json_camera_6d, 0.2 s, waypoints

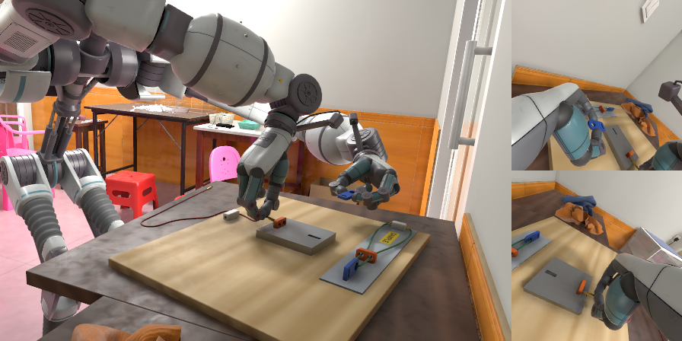R 10 88 771, -5 98 21, -64 13 -75, 0, tips 24 50 134, 28 65 136, 9 55 78. L 178 57 795, -73 45 -51, -64 -22 73, 8, tips 25 -37 133, 27 -74 135, 9 -56 78. Base. Camera 1078, 6 -97 -24
{"right": {"position": [0.010, 0.088, 0.771], "rotation": [0.764, 0.171, -0.622, -0.643, 0.130, -0.755], "gripper": 0.000, "thumb": [0.024, 0.050, 0.134], "index": [0.028, 0.065, 0.136], "middle": [0.009, 0.055, 0.078]}, "left": {"position": [0.178, 0.057, 0.795], "rotation": [-0.221, -0.863, -0.454, -0.642, -0.222, 0.734], "gripper": 0.008, "thumb": [0.025, -0.037, 0.133], "index": [0.027, -0.074, 0.135], "middle": [0.009, -0.056, 0.078]}, "base": [0.000, 0.000, 0.000]}

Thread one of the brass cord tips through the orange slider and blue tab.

{"right": {"position": [0.010, 0.093, 0.773], "rotation": [0.764, 0.172, -0.622, -0.643, 0.130, -0.755], "gripper": 0.001, "thumb": [0.025, 0.057, 0.130], "index": [0.029, 0.059, 0.133], "middle": [0.009, 0.055, 0.078]}, "left": {"position": [0.178, 0.057, 0.795], "rotation": [-0.226, -0.859, -0.459, -0.642, -0.223, 0.734], "gripper": 0.000, "thumb": [0.026, -0.043, 0.132], "index": [0.028, -0.069, 0.133], "middle": [0.009, -0.055, 0.078]}, "base": [0.000, 0.000, 0.000]}
